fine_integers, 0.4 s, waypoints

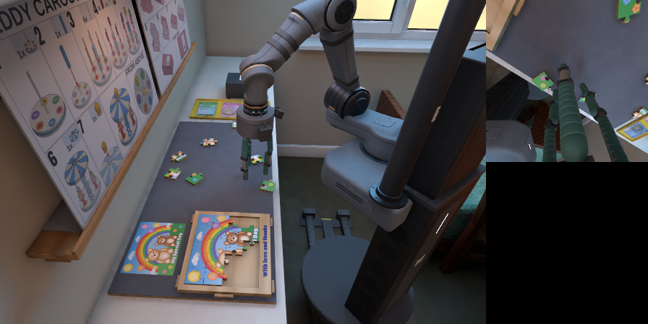R 267 337 47, 0 1 -100, 69 73 0, 59. Base. Camera -301 779 633, 64 -46 -61, -58 -82 1
26681,33700,4693,-11557,-29143,-46,5899,0,0,0

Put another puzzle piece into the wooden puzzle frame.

32874,27233,3801,-15920,-27106,50,5900,-12,8,-1
